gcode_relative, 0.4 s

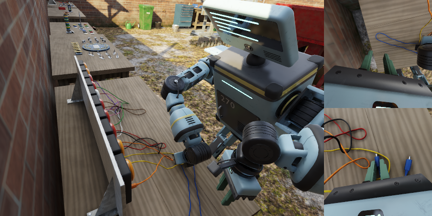R 398 0 16, -5 -57 -82, -99 11 -1, 12. L 466 291 227, 8 -3 -100, -42 -91 0, 32. Base. Camera 779 421 686, -43 -70 -57, -88 47 9

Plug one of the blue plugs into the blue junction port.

T1 G91 G1 X-1.3 Y-52.1 Z51.6 A0.6 B0.3 C0.9 S0.0
